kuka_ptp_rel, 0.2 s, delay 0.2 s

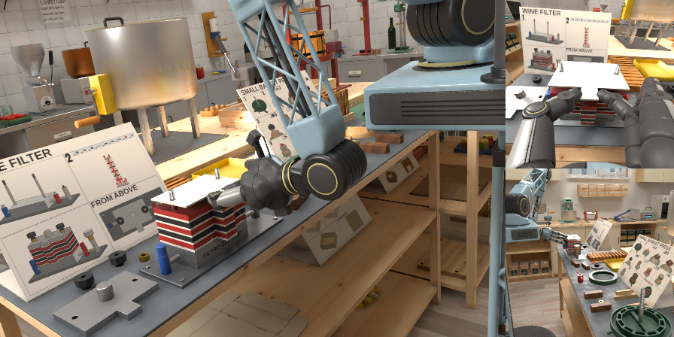R joints -54 57 20 134 74 -92 95, 436 351 151, 95 -13 -29, -14 -99 0, 25, tips 0 -26 175, 30 102 174, 0 23 177, -30 95 176. Torso joints 659. Base. Camera -110 1036 472, 54 -79 -30, -84 -52 -13

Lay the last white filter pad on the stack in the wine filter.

PTP_REL {A1 -0.07, A2 0.52, A3 -0.14, A4 -0.31, A5 -0.15, A6 -0.05, A7 0.19}
GRIP(10.4)
